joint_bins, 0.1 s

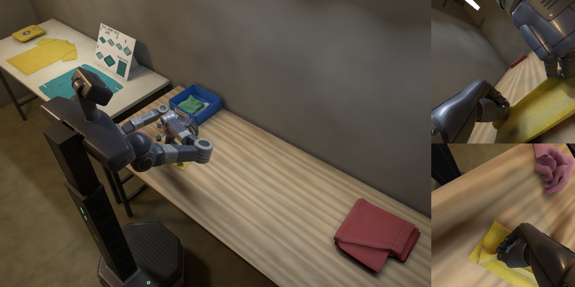R joints 15 68 -92 90 68 -87 -28, 396 -40 843, 13 -58 -80, -18 78 -59, 0, tips 12 39 125, 21 50 125, 3 51 126, -12 47 122, -27 49 110. L joints 17 35 -33 57 91 -67 -86, 560 -3 842, 13 -58 -81, -18 79 -59, 0, tips 14 -40 126, 22 -55 127, 3 -51 126, -13 -47 122, -28 -49 109. Torso joints 574. Base. Camera -460 -1228 2305, 50 52 -69, 68 -73 -6

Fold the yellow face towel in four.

128 128 128 127 128 128 127 0 128 128 128 128 128 128 128 128 128 128 128 128 128 128 128 128 128 128 126 129 128 127 0 128 128 128 128 128 128 128 128 128 128 128 128 128 128 128 128 128 128 128
